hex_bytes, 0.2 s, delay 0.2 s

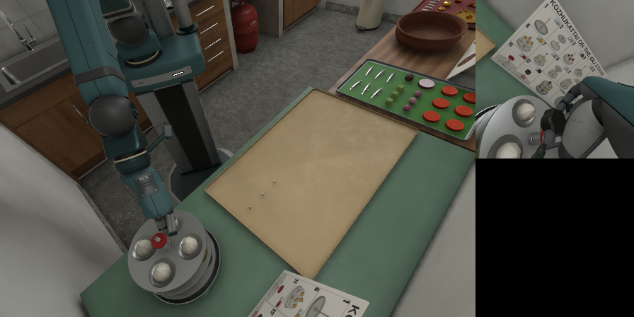R -222 469 206, -18 98 -10, 52 0 -86, 18, tips 17 23 107, 17 69 108, 6 44 63. Camera 705, -11 79 60, 99 14 0

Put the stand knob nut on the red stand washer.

79C82982F80A7FE80AF81800800800800800800800800800
